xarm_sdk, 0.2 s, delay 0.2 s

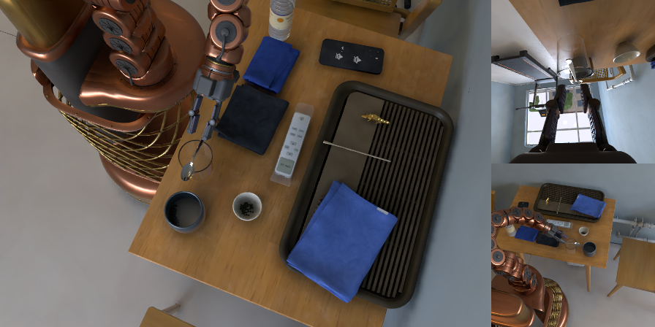R 329 -205 142, -4 -76 -65, 99 -11 6, 26. Camera 563 -518 999, -12 30 -94, 93 36 -1
arm.set_servo_cartesian([328.6, -204.8, 141.7, 174.4, 49.1, 79.5])
arm.set_gripper_position(230)

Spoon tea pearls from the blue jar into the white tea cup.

arm.set_servo_cartesian([329.5, -189.9, 138.4, 180.3, 50.1, 90.8])
